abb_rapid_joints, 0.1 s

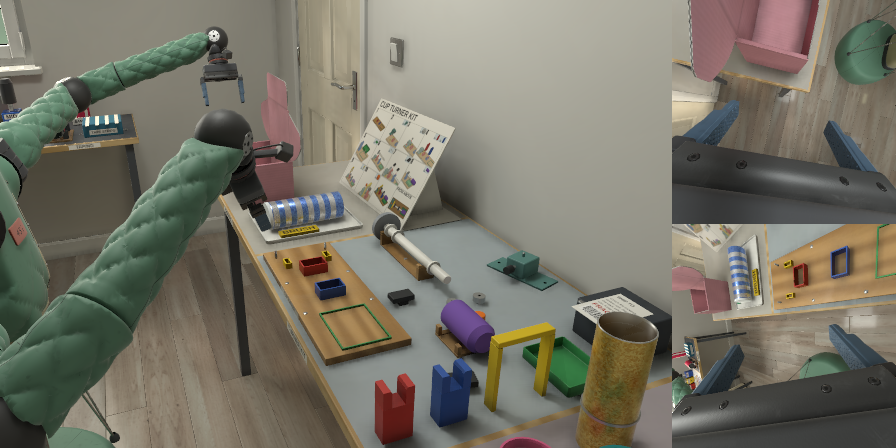R joints 76 79 -49 125 -65 73 -133, 601 -327 254, 30 60 -74, 14 -80 -58, 110. L joints 113 73 -96 78 118 -104 -78, 734 660 239, 0 -40 -91, -100 0 0, 110. Torso joints 461. Base. Camera 398 -1324 643, 32 86 -40, 94 -35 -2
T_ROB_R: MoveAbsJ [76.3,78.9,-49.0,125.3,-65.4,72.8,-133.5], vmax, fine, tool0;
T_ROB_R: g_MoveTo 110.0;
T_ROB_L: MoveAbsJ [113.5,73.0,-96.1,77.9,117.8,-103.6,-78.1], vmax, fine, tool0;
T_ROB_L: g_MoveTo 110.0;
Set_torso [460.7];
Set_base [0.0,0.0,0.0];

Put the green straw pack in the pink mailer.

T_ROB_R: MoveAbsJ [81.1,74.9,-54.2,124.9,-65.6,74.9,-129.7], vmax, fine, tool0;
T_ROB_L: MoveAbsJ [113.7,73.0,-96.4,78.0,117.8,-103.5,-78.2], vmax, fine, tool0;
Set_torso [461.6];
Set_base [0.0,0.1,0.0];
